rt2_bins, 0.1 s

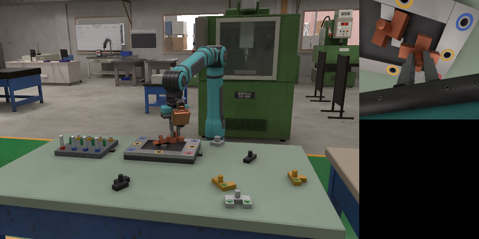R 629 -21 943, 0 0 -100, -63 78 0, 17. Camera 1772 459 1331, -90 -36 -26, -37 93 -1

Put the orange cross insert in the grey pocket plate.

0 128 128 124 128 128 128 228
